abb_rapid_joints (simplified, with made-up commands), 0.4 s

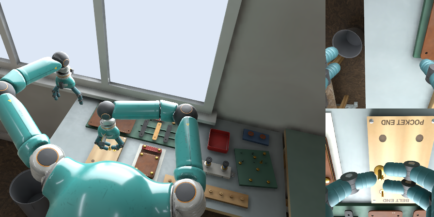R joints 124 20 -76 99 96 -88 13, 350 129 105, -1 -1 -100, -4 100 -1, 7, tips 0 -12 129, 12 13 130, -12 11 130. L joints 122 87 -98 84 -74 83 -70, 553 416 132, 0 1 -100, -1 -100 -1, 107, tips 0 63 146, 12 -62 146, -12 -62 146. Torso joints 372. Base. Camera -372 -207 1158, 69 12 -71, 23 -97 7
T_ROB_R: MoveAbsJ [124.0,19.6,-76.3,98.8,95.9,-88.1,13.4], v10, fine, tool0;
T_ROB_R: g_MoveTo 7.0;
T_ROB_R: Set_thumb [0.0,-12.5,129.3];
T_ROB_R: Set_index [11.5,12.6,130.5];
T_ROB_R: Set_middle [-11.5,10.7,129.6];
T_ROB_L: MoveAbsJ [122.3,87.3,-97.5,84.4,-74.0,82.6,-69.7], v10, fine, tool0;
T_ROB_L: g_MoveTo 107.2;
T_ROB_L: Set_thumb [0.0,62.8,145.7];
T_ROB_L: Set_index [11.5,-61.5,146.5];
T_ROB_L: Set_middle [-11.5,-61.5,146.5];
Set_torso [371.7];
Set_base [0.0,0.0,0.0];

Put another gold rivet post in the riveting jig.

T_ROB_R: MoveAbsJ [124.2,5.4,-77.8,84.8,92.7,-86.6,4.4], v300, fine, tool0;
T_ROB_R: g_MoveTo 4.8;
T_ROB_R: Set_thumb [0.0,-11.1,128.1];
T_ROB_R: Set_index [11.5,10.6,129.6];
T_ROB_R: Set_middle [-11.5,10.6,129.6];
T_ROB_L: g_MoveTo 107.6;
T_ROB_L: Set_thumb [0.0,62.9,145.3];
T_ROB_L: Set_index [11.5,-61.9,146.4];
T_ROB_L: Set_middle [-11.5,-61.9,146.4];
Set_base [-0.2,0.0,0.0];
